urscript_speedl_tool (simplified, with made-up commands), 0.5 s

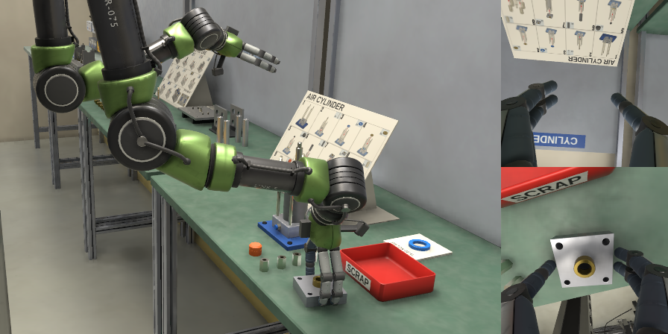R 152 543 1004, 0 100 0, 24 0 -97, 86, tips 0 -52 146, 12 51 147, -12 51 147. L 42 196 1551, 83 40 40, -43 -1 90, 80, tips 0 49 146, 12 -48 147, -12 -48 147. Base. Camera 569, 1 30 95, 100 -4 0

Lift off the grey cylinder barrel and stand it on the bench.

right: speedl(in_tool([-0.008, -0.038, -0.198, 0.00, 0.01, -0.02]), a=5)
right: rq_move(81)
right: set_thumb([0.000, 0.000, 0.000])
right: set_index([0.000, 0.000, 0.000])
right: set_middle([0.000, 0.000, 0.000])
left: speedl(in_tool([0.000, 0.000, 0.000, 0.00, 0.00, 0.00]), a=5)
left: rq_move(93)
left: set_thumb([0.000, 0.000, 0.000])
left: set_index([0.000, 0.000, 0.000])
left: set_middle([0.000, 0.000, 0.000])
set_base([0.000, 0.000, 0.000])
